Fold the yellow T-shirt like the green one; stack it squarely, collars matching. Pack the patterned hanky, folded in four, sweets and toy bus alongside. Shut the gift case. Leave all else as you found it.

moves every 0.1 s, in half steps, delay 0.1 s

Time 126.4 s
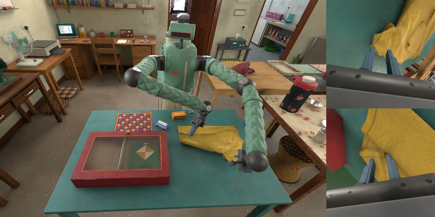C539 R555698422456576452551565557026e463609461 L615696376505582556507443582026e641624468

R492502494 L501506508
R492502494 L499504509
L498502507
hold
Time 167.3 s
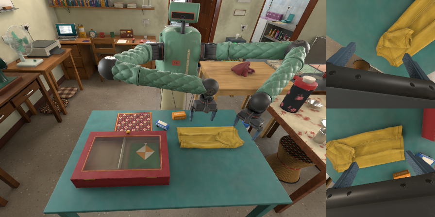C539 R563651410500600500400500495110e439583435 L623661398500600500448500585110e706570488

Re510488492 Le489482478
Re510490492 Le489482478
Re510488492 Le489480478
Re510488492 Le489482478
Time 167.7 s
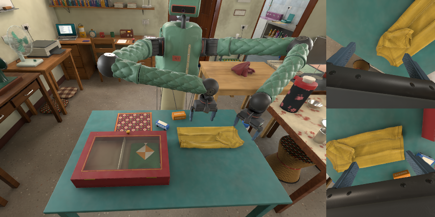C539 R563651410500600500400500495110e439578434 L623661398500600500448500585110e705563486

Re510488492 Le489482478
Re510488492 L499496503e489480478
R499496503e511490494 Le487482479
Re509494495 Le487490481
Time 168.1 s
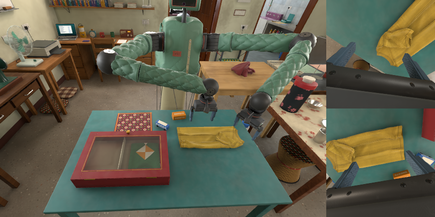C539 R563650410500600500400500495110e439574434 L623661398500600500447500585110e705559484

Re509498495 Le490494482
R498494501
Re509500495 Le488496483
L497496503
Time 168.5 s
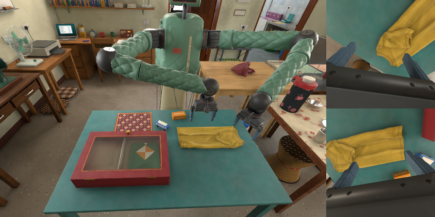C539 R563650410501600500400501495110e440572434 L623661398500600500447500585110e704556483

Re510500497 Le489498485
Re508504498 Le491504486
L499494503
hold
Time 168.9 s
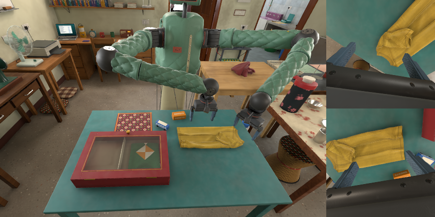C539 R563650410501600500400501495110e440570433 L623660398500600500448500585110e704554482

hold
hold
R459496503500500500494
R422498505500500500488
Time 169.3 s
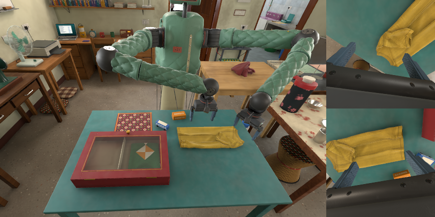C539 R562650410500600500400500495110e440570433 L623661398500600500448500585110e704554482

R398498504
R403498505500500500494
R404498504e429504534
R406498503500500500494e426498539
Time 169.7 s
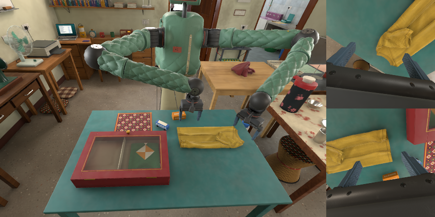C539 R540651410501600500400501495092e420571442 L623660398500600500448500585110e704554482

R406498503
R404500504500500500493
R404496502
R402500503501500502494
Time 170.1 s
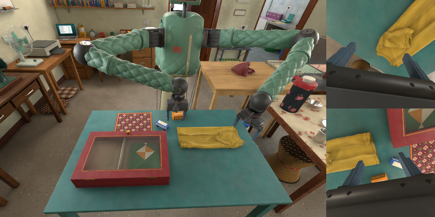C539 R521651410501600500400501495079e403571452 L623660398499600500447500585110e704554483

R403500505e440504547
R404498504500500500494e439502552
R406498503e442504553
R406500503498500501494
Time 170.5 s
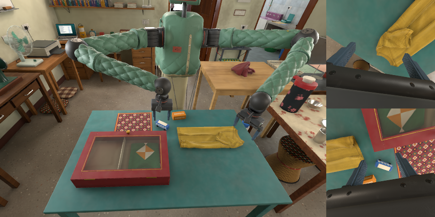C539 R503651410501600500400501495067e392570461 L623660398500600500448500585110e704554482

R406498503
R406498503501500502494
R404498502
R408502503e460504551
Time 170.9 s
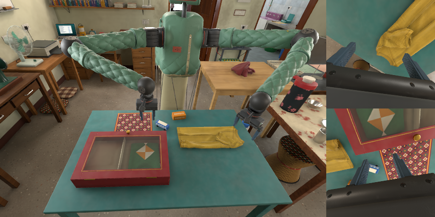C539 R484651410500600500400500495055e379572474 L623660398500600500448500585110e704554482

R423514502
R443524500500500500495
R455532498
R456534495
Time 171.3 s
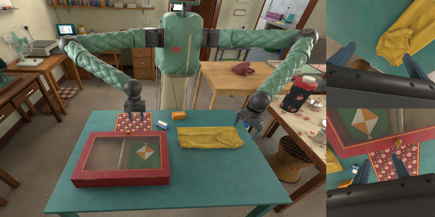C539 R468656410501600500400501495050e369574486 L623660398500600500448500585110e704555482

R456532495
R455532498498500501495
R453532498e496510508
R458530499
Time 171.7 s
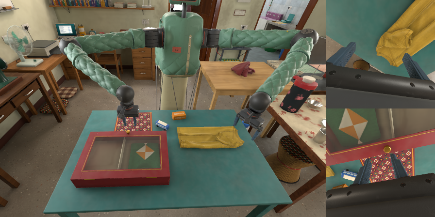C539 R459663409500600500400500495045e367577490 L622660398500600500448500585110e704555482

R475516500
hold
R503496501
hold
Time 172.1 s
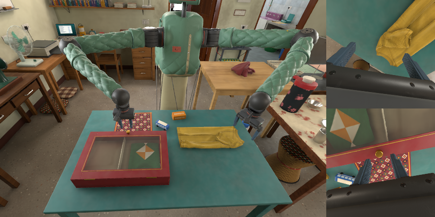C539 R454667408500600500400500495045e365578493 L622660398500600500448500585110e704554482

hold
hold
R503496501
R504496501
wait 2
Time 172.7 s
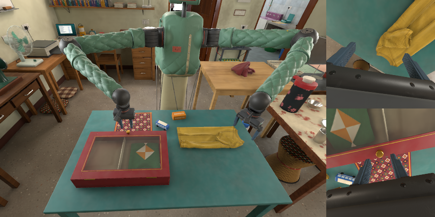C539 R455667408500600500400500495045e365578492 L622660398500600500448500585110e704554482

hold
R501508504500500500497
R501518504500500500495
R503524503
R503524501
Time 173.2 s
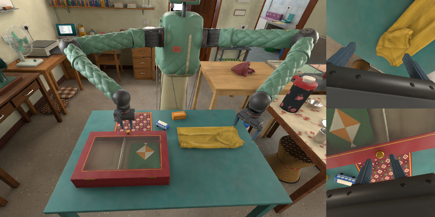C539 R455669408500600500400500495040e365578492 L623660398500600500448500585110e704554482

R503526503501500502500
R501526504501500502496
R503524503
R503522503
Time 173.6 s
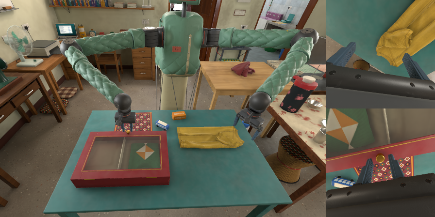C539 R455675408500600500400500495036e367581490 L622660398500600500448500585110e704554482

R503514503
hold
hold
hold
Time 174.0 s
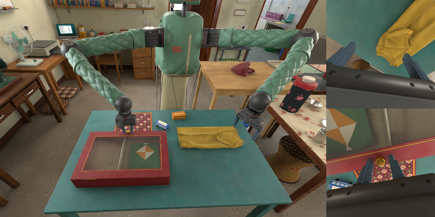C539 R455678409500600500400500495036e367582490 L622660398500600500448500585110e704554482

R501496502500500500488
R500496500500502500476
hold
R502496499500500500479
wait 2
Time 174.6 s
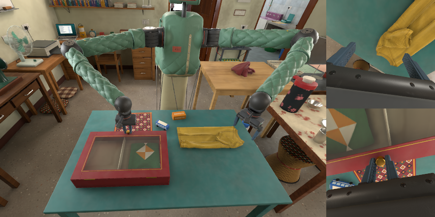C539 R455678408500600501400500495021e367582490 L622660398500600500448500585110e704554482

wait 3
R502492499497500499500
R502488499
R502484499
R502484499497498499500
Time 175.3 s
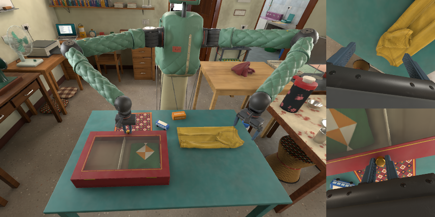C539 R455677408500600500400500495021e367582490 L622660398500600500448500585110e704554482

R501484497
R501482497
R501480497
R502480499498500501500e508492487
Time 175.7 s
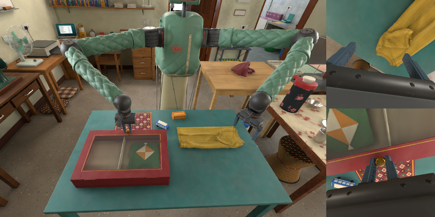C539 R455675408500600500400500495021e366581491 L623660398500600500448500585110e704554482

R501478497e510490484
R501474497
R501472497
R501472497
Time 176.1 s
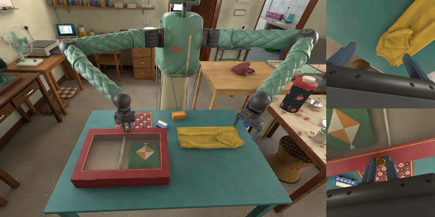C539 R455670407500600500400500495021e366579491 L623660398500600500448500585110e704554482

R502482499
R502490499
hold
hold
R503468495502500499500
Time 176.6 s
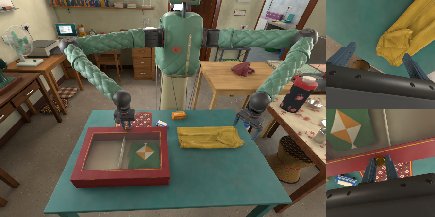C539 R455668407500600500400500495021e366578491 L622660398500600500448500585110e704554482

R502442487506500500500
R504428480506500500500
R503430478506500500500
R504430473504500501500e520474470
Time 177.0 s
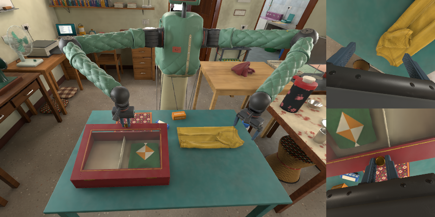C539 R455658404500600504400501495021e367576490 L622660398500600500448500585110e704554482

R503432470504500501500
R503434465504500501500
R503436463507500502500
R503438459506500500500
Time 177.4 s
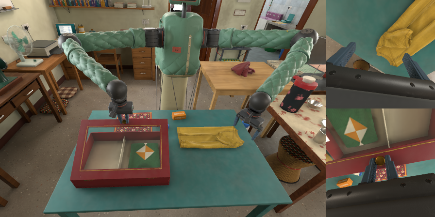C539 R456645397500600509400500495021e370571486 L623660398500600500448500585110e704555482

R505442456504500501500
R504444454504500501500
R503446453504500501500e542478448
R504450448504500501500
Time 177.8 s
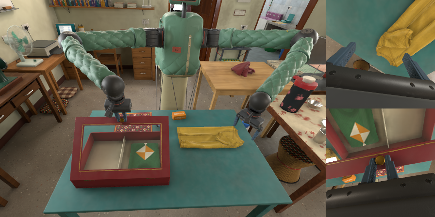C539 R456632387499599515400500495021e377565477 L622660398500600500448500585110e704554482

R503452446504500501500
R503456446504500501500
R504458442504500501500
R505462439506500500500
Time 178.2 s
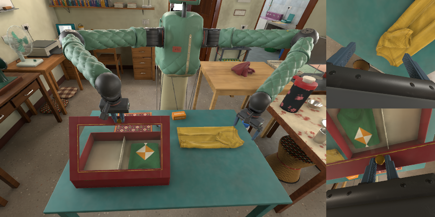C539 R457624377499598519400500495021e382563472 L623660398500600500448500585110e704554482

R505466437506500500500
R504470436504500501500e565492441
R504472436504500501500e571490439
R504478436e571494441
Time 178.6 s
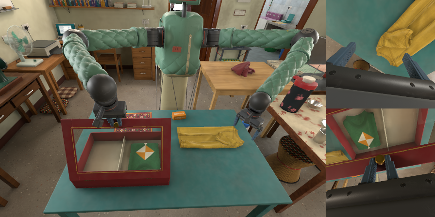C539 R458616362499597525400500494021e395559460 L623660398500600500447500585110e704554482

R505482433
R505486433
R505490433
R505494433
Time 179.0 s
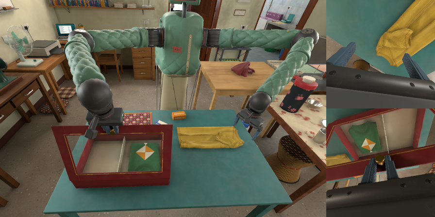C539 R458613348498597525400500494021e407558451 L623660398500600500448500585110e704554482

R505496437
R504500461
hold
hold
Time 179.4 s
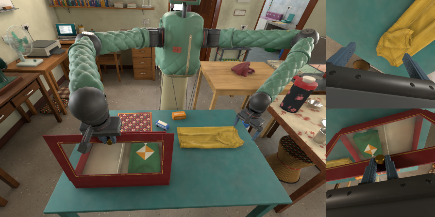C539 R459612339498597525400500494021e415558446 L623661398500600500448500585110e704554482

hold
R502504487497502499500
R505506469
R506510460496502499500
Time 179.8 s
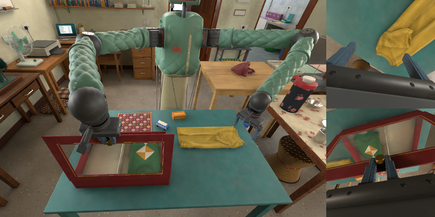C539 R459612336499597524400500495021e418559444 L623660398500600500447500585110e704554483

R507512464
R504510480495500497500
hold
hold
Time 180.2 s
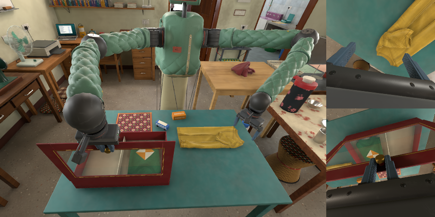C539 R459613330499598521400500495021e422560442 L623661398500600500448500585110e704554482

R502508506
R503508503
R504510494
R504514486
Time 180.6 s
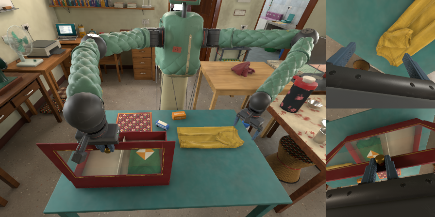C539 R459613330499598521400500495021e422560442 L623660398500600500447500585110e704554483

R505516482
R505518484497500499500
R506516492
hold
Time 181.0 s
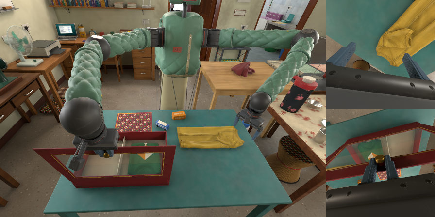C539 R459614326499598520400500495021e427561439 L623660398500600500448500585110e704554482

hold
hold
R504516499
R504520492500500500500
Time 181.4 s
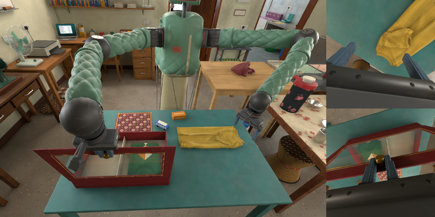C539 R459614325499598520400500495021e428561439 L623660398500600500448500585110e704554483

R504522488
R505524490497500499500
R505522496
hold
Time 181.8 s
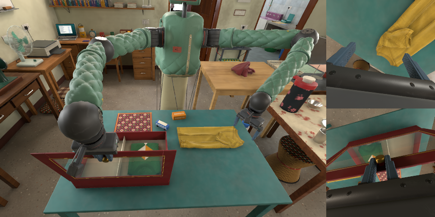C539 R460614322499598519400500495021e432561437 L623660398500600500448500585110e704554482

hold
hold
R504516505
R504512505
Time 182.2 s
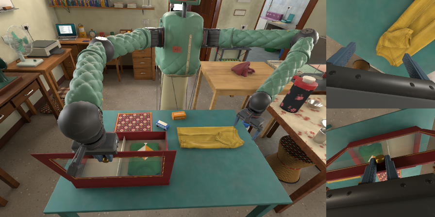C539 R460614322499598519400500495021e433562437 L623660398500600500448500585110e704554482

R504510505
hold
hold
hold
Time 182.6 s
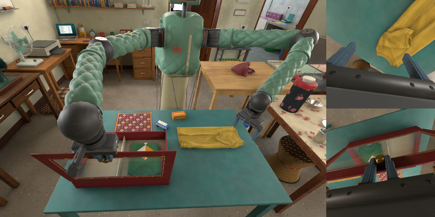C539 R460614322499598519400500495021e432561437 L623660398500600500448500585110e704554483

hold
R506510504502500499510
R506510504502500499505
hold
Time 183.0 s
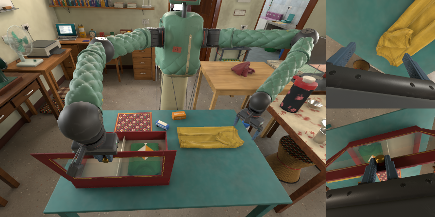C539 R461616322499598520400500495030e433562437 L623660398500600500447500585110e704554483

hold
R498494507497500499514
hold
hold
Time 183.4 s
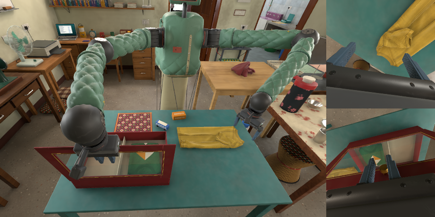C539 R461616322499598519400500495032e432562437 L623660398500600500447500585110e704554483

hold
hold
hold
hold
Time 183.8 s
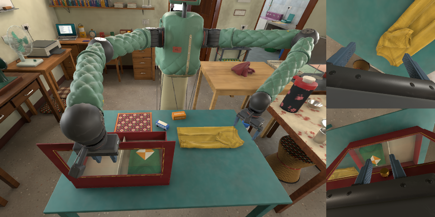C539 R460616322499598519400500495040e431562437 L623660398500600500447500585110e704554483

hold
hold
hold
hold
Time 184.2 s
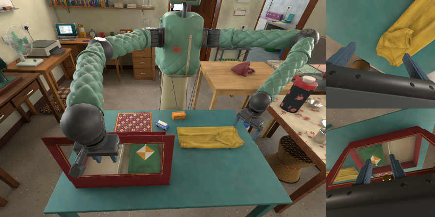C539 R460616322499598519400500495040e431562438 L623660398500600500448500585110e704554483

hold
hold
hold
hold
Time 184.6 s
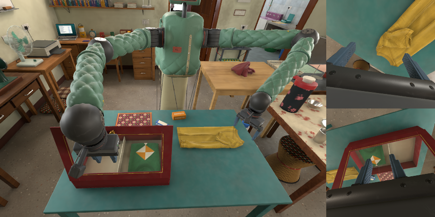C539 R460616322499598519400500495040e431562437 L623660398500600500448500585110e704554483

hold
hold
hold
hold
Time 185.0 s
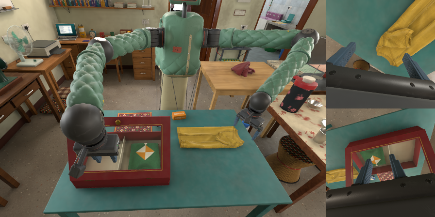C539 R460616322499598519400500495040e431562437 L623660398500600500448500585110e704554483

hold
hold
hold
hold
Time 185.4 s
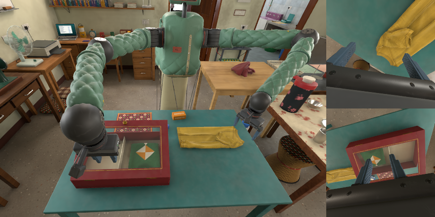C539 R460616322499598519400500495040e431562437 L623660398500600500448500585110e704554483

hold
hold
hold
R495512537498500501500e483508506
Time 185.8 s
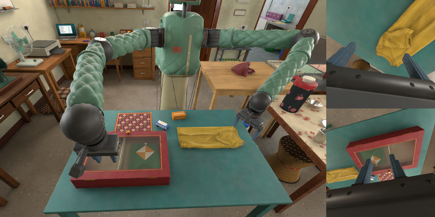C539 R460616322499598519400500495040e431562437 L623660398500600500448500585110e704554483

R495524573496500499500e426508532
R488530592493500498500e407510545
R492530591493500498500
R494534590494500500500
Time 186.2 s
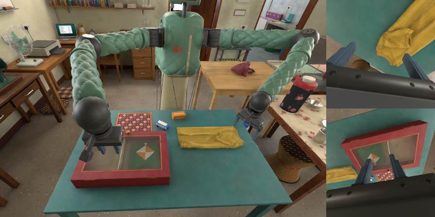C539 R460621336499599515400500495040e415561445 L623660398500600500447500585110e704554483

R495534588494500500500
R496532585496500499500
R495532588496500499500
R496532592495500497500
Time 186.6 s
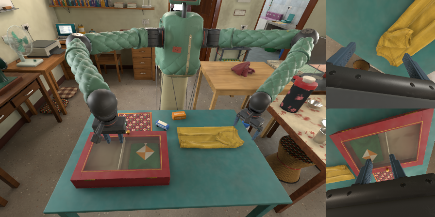C539 R458630356499599510400499494040e393564460 L623660398500600500448500585110e704554483

R495532588493500498500e450514546
R495532588494500500500
R495532588496500499500
R498538577497500499500
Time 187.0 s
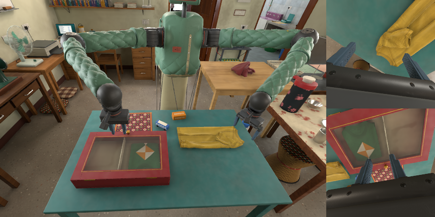C539 R457637374499600505400500494040e381566472 L623660398500600500448500585110e704554483

R498548570497500499500
R500554565
R498552564498502501500e480520523
R498552566498500501500e482516523
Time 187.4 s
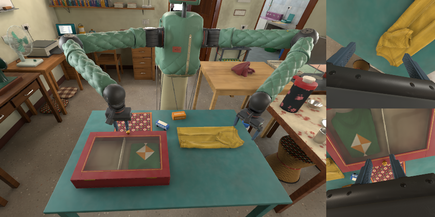C539 R456647386500600504400500494040e375570479 L623660398500600500448500585110e704554482

R498550566497500499500
R499552568497500499500
R500550565
R500552563498500501500
